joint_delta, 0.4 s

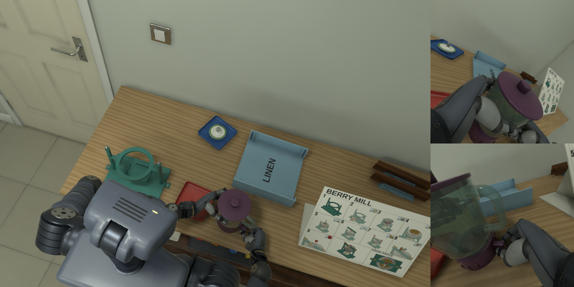R joints -35 21 14 118 57 -32 24, 382 -274 17, 36 68 -65, 89 -46 0, 0, tips 15 38 122, 16 58 124, 6 44 69, -10 40 62, -21 40 56. L joints 41 18 -91 105 -31 -36 156, 404 -192 124, -2 -96 -29, -100 2 -1, 96, tips 16 9 123, 22 -111 121, 5 -110 123, -12 -107 122, -28 -104 103. Torso joints 785. Base. Camera -96 -194 1399, 51 9 -85, 31 -95 8

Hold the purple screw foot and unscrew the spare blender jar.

R500500501501500499501500t508545468i512452462m500500496r500500496l500501497 L469494520512501468474494t498448496i499543505m500522502r500512502l500500500 B500500500
